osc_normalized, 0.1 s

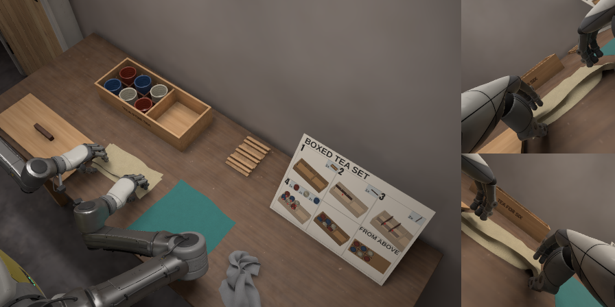R 535 47 29, 42 5 -91, 90 11 42, 38, tips 14 22 135, 25 76 135, 7 76 135, -11 77 131. L 526 228 29, 42 -4 -91, -91 6 -42, 37, tips 14 -23 135, 24 -76 136, 7 -76 135, -11 -77 132. Base. Camera 220 -686 1300, 42 38 -83, 65 -76 -2

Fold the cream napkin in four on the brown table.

[-0.006, 0.001, 0.006, 0.000, 0.000, 0.000, 0.28, 0.000, 0.011, 0.001, 0.000, 0.000, 0.000, 0.000, 0.000, 0.000, 0.000, 0.000, 0.000, -0.005, 0.000, 0.011, 0.000, 0.000, 0.000, 0.33, 0.000, 0.000, 0.000, 0.000, 0.000, 0.000, 0.000, 0.000, 0.000, 0.000, 0.000, 0.000, 0.000, 0.000, 0.000]
